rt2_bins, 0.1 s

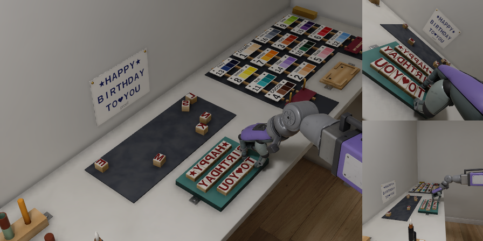R 657 -66 834, 0 0 -100, 99 14 0, 9, tips 15 25 122, 15 66 123, 7 32 70, -8 29 64, -17 31 57. Base. Camera 82 682 1743, 58 -51 -64, -67 -74 -2

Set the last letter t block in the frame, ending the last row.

0 128 128 128 128 128 128 229 128 127 128 128 128 128 128 128 128 128 128 128 128 128 128 128 128 128
